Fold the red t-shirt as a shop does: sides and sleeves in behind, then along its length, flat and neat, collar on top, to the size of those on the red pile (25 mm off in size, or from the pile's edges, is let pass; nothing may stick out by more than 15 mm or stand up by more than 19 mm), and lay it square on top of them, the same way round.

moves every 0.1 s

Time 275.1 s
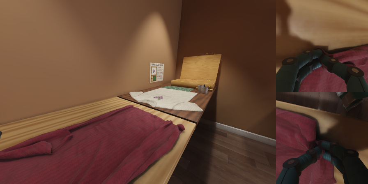C514 R449565242511594532457534416000t500492646i512506647m488507647e499474259 L383565305528591531562458566000t500506642i512493645m488493645e362471224 E500514

R500500500497500500500 L500501500497500502500
R499501500495500501500 L500501500496500504500
R499502500494500502500 L500501500495500505500
R499502500493501502500 L499502499493500506500e503499510
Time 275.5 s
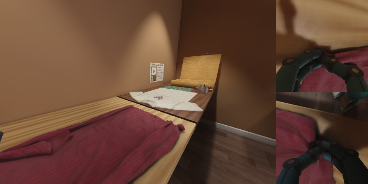C514 R449565242509596526456528414000t500492646i512506648m488507647e501475261 L383565304524594525564465568000t500506642i512493645m488493645e363472226 E500514

R499502500492501503500 L499502500492500507500
R499502500492500503500 L499502500493500508500i500516492
R500501499492500502500 L499501500494500507500
R500502499493500501500 L499501499494500506500
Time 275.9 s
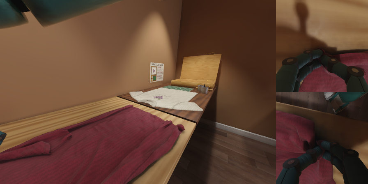C514 R449565241506599515455516412000t500492646i512506648m488507647e505477265 L382566304514598515567479571000t500506642i512493645m488493645e364472231 E500514

R499502500495500502500 L499501499495500505500
R499501500497500501500 L500501500497500503500
hold
hold
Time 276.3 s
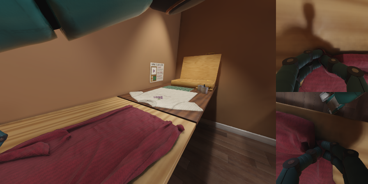C514 R448566241505599509455511411000t500492646i512506648m488507647e507478267 L382566304509599510568486572000t500506642i512493645m488493645e365472233 E500514

R500500499
hold
hold
R500500499
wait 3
R500501499t500523486i500481490m500483491 L499500499t500486492i500512494m500513493
R499501497499500500500t500505495i500498496m500499497 L498500498499500501500t500501499i500498499m500499498
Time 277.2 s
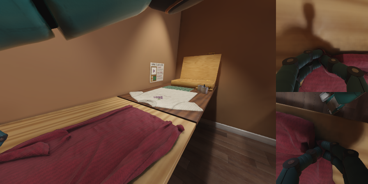C514 R448566241505599510455511411000t500492646i512506648m488507647e507478266 L382566303509599510568486572000t500506642i512493645m488493645e365472233 E500514

R498500496t500485499i500516499m500516500 L497500498t500518503i500484501m500484501
R498500497499500501500t500479500i500520499m500521500 L497500498t500523504i500479502m500480502
R498500497t500476501i500523500m500523501 L497500498499500500500t500523504i500480502m500479502
R499500497t500487500i500513500m500512500 L498500498499500501500t500512501i500489501m500489501
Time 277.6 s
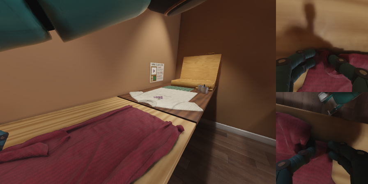C514 R448566239504600508455509411032t500475645i512523646m488524646e507478266 L380566303509599509568488572032t500526645i512476646m488476646e365472233 E500514

R499500497t500496500i500505500m500504500 L498500498t500504500i500496500m500496500
R499500498499500500500 L497500498499500501500
R498500497 L497500498t500499500
R498500497 L498500498
